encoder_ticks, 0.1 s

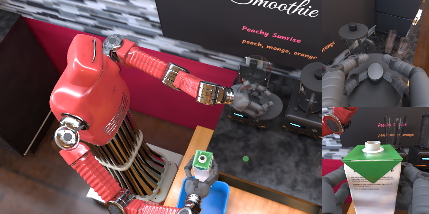R joints 58 23 -17 67 -64 94 -153, 594 -125 195, -12 99 -10, 99 12 0, 60, tips 18 -40 146, 18 36 146, -18 36 146, -18 -40 146. L joints 97 -13 -26 46 -15 -96 133, 760 102 400, 76 41 -50, 48 -88 0, 24, tips 18 20 146, 18 -20 147, -18 -21 146, -18 21 147. Torso joints 460. Camera 908 -673 1757, -32 40 -86, 91 39 -15
2706,2311,1856,2808,1319,3114,307,60,18,-40,146,18,36,146,-18,36,146,-18,-40,146,3152,1902,1754,2569,1872,954,3558,24,18,20,146,18,-20,147,-18,-21,146,-18,21,147,460

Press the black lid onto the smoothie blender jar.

2710,2312,1856,2813,1320,3112,313,45,18,-14,140,18,-2,134,-18,-2,133,-18,0,133,3144,1948,1735,2650,1864,865,3559,24,18,20,146,18,-20,147,-18,-9,143,-18,8,143,458
